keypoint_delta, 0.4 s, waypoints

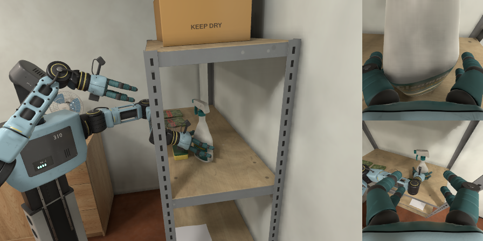R -199 191 784, 82 40 40, 46 -7 -88, 79, tips 19 -47 131, 19 48 131, -19 47 131, -19 -47 131. L 79 479 913, 91 35 20, 21 1 -98, 112, tips 19 79 123, 19 -81 122, -19 -79 123, -19 79 123. Camera 548, -2 37 93, 100 7 0

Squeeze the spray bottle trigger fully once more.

R500500500501500496497501504t500500500i500500500m500500500r500500500 L486493498500502500500502500t500500500i500502501m500500500r500500500
